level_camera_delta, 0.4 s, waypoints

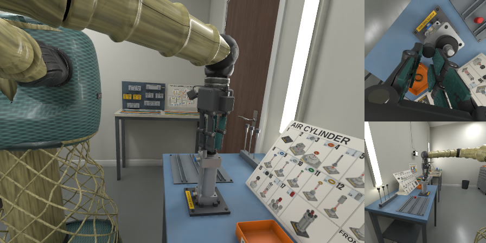R 87 154 437, -1 100 0, 79 1 61, 20. Base. Camera 376, 1 22 97, 100 -6 0

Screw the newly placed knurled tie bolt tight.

R487500497499594500492 B500500500
